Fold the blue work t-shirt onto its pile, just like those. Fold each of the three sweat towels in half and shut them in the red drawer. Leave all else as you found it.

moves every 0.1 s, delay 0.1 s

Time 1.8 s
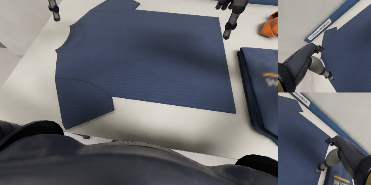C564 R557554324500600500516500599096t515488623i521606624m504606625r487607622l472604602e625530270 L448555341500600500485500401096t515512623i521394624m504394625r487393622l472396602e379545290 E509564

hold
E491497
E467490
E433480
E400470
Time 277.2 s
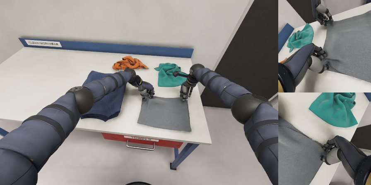C549 R572660371494588453511548587022t515528625i521565626m504566626r487566622l472568609e584581297 L514662374503599484410495457030t515475624i521431625m504431625r488431621l473428609e451587311 E506549

R502496507502501500500t500497500i500502500m500502500r500502500l500503500 L495497502t500503500i500497500m500497500r500497500l500497500
R503492512504500499500t500493500i500507500m500506500r500506500l500507500 L494491505t500506500i500494500m500494500r500494500l500494500
R504489516506500499500t500497500i500502500m500502500r500502500l500502500 L493485508t500503500i500497500m500497500r500497500l500497500
R504487514509500499500t500494500i500506500m500506500r500507500l500506500 L494482508502499500500t500505500i500496500m500495500r500495500l500495500
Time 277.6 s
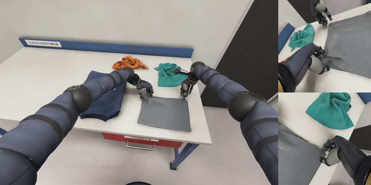C549 R573656376494590458512543590033t515523625i521571626m504571626r487571622l472574609e581580299 L512659376503599484410495457040t515480624i521425625m504426625r488425622l473423609e449585311 E506549

R504485510510500499500t500498500i500502500m500503500r500503500l500502500 L497482506504496501500i500497500
R504482505512500498500t500494500i500506500m500506500r500506500l500505500e534491489 L499481503505493502500t500504500i500497500m500497500r500497500l500497500e476484505
R502481503514500498500t500497500i500502500m500502500r500502500l500502500e537489487 L500479501507492502500i500497500m500498500r500498500l500498500e474480506
R501481501514500499500t500495500i500505500m500504500r500504500l500505500 L499480500507492501500e477481505
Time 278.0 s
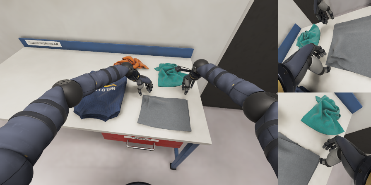C549 R574649380497597475513525596043t515518625i521576626m504576626r487577622l472578609e595576294 L510650378501600492414497448048t515484624i521422625m504422625r488421622l472419609e439579314 E506549

R500481500512500499500i500502500l500503500 L499481500506492501500t500501500m500499500r500499500l500499500
R500484500509500499500t500497500i500503500m500503500r500503500l500503500 L500485500505494501500r500499500
R500490499506500500500 L501490499503496500500
L500495499501498500500
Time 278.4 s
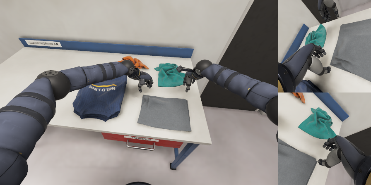C549 R574643381499599489513511599049t515515625i521579626m504579626r487579622l472581609e603574290 L511644378500600500419500441049t514485624i521421625m504421625r488420622l472419609e434573315 E506549

R500499500
hold
hold
hold
B507500500
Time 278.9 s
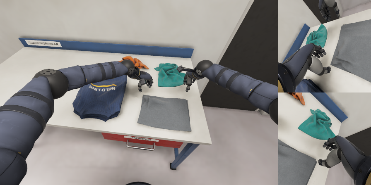C549 R574643381498599490513510599050t515515625i521579626m504579626r487580622l472582609e604573289 L510644378500600500420500440049t514485624i521421625m504421625r488420622l472419609e433572315 E506549

B519500499
B533500499
B543500498
B551500498
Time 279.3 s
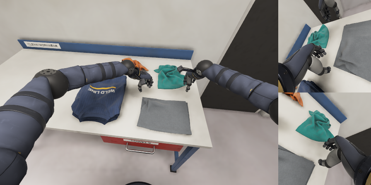C549 R574642381498599490513510599050t515515625i521579626m504579626r487580622l472582609e604574293 L511643379500600501420501440049t514485624i521421625m504421625r488420622l472419609e434572319 E506549

B556500498
B556500498
B552500498
B546500498
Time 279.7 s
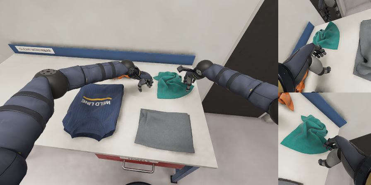C549 R574643381498599489513511599050t515515625i521579626m504579626r487580622l472582609e604573292 L510644378500600500420500440049t514485624i521421625m504421625r488420622l472419609e434572317 E506549

B537500498
B524500499
B510500500
hold
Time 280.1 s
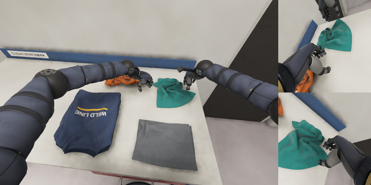C549 R574643380498599489513511599050t515515625i521579626m504579626r487580622l472582609e603573288 L510644377500600499420500440049t514485624i521421625m504421625r488420622l472419609e433572313 E506549

R499495494
hold
hold
hold
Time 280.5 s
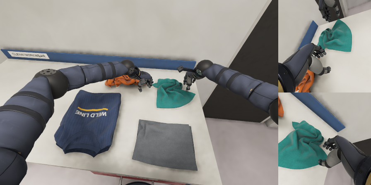C549 R574642381498599490513510599050t515515625i521579626m504579626r487580622l472582609e604574291 L511643379500600500420501440049t514485624i521421625m504421625r488420622l472419609e433572316 E506549

hold
hold
hold
hold
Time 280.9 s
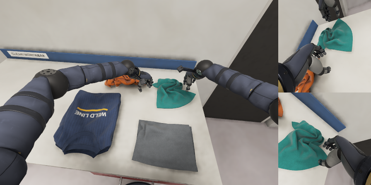C549 R574643381498599489513511599050t515515625i521579626m504579626r487580622l472582609e604573289 L510644378500600500420500440049t514485624i521421625m504421625r488420622l472419609e433572314 E506549

R501500501500498500500 L502500500500499500500
R502499501501495500500r500499500 L505499499500497500500
R503497500501492501500 L508496497500495500500
R503495499502489501500t500501500i500499500m500499500l500499500 L511495495500493500500i500501500r500501500
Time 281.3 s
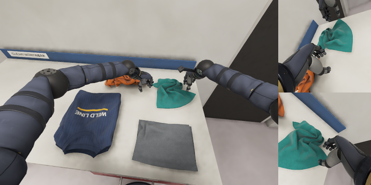C549 R575642381499600490508510599050t515515625i521579626m504579626r487579622l472582609e605573288 L512643378500600500422500438049t514485624i521421625m504421625r488420622l472419609e434571315 E506549

R504494500502487501500 L512494495501491499500
R505495501502485501500r500499500 L513494495501491499500t501499500l500501500
R505495501502485501500t500501500i500499500 L514494495501491500500m500501500
R504495501502485501500m500499500l501499500 L514495495500491500500m501500500r500501500
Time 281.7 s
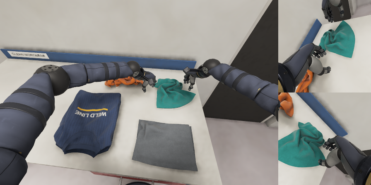C549 R577640381499600493487507599048t515515625i521578626m504578626r487579622l472581609e607574287 L517641376501600501430502428049t515485624i521422625m504421625r488421622l472419609e437568316 E506549

R505494501502485501500t500501500i500499500 L514494495500491500500m500501500
R505495500502485501500r500499500l500499500 L514494495501491500500t500499500l500501500e512495502
R505495500503486501500t500501500i500499500m500499500l500499500 L514494495501491500500i500501500m500501500e513495502
R505495500503486501500r500498500l500499500 L514494495501490499500r500501500e511497501
